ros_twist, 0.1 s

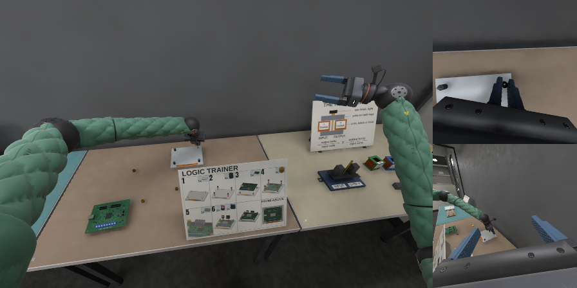R 793 -370 476, 46 89 -7, 87 -43 23, 110. L 928 147 56, 39 -4 -92, -11 -99 0, 12. Base. Camera 149 1 765, 74 3 -68, 4 -100 0

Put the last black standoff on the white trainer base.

right_twist: {linear: {x: 0.000, y: 0.000, z: 0.000}, angular: {x: 0.00, y: 0.00, z: 0.00}}
right_gripper: {position: 0.110}
left_twist: {linear: {x: -0.002, y: -0.004, z: -0.012}, angular: {x: 0.00, y: 0.00, z: 0.00}}
left_gripper: {position: 0.000}
cmd_vel: {linear: {x: 0.000, y: 0.000}, angular: {z: 0.00}}
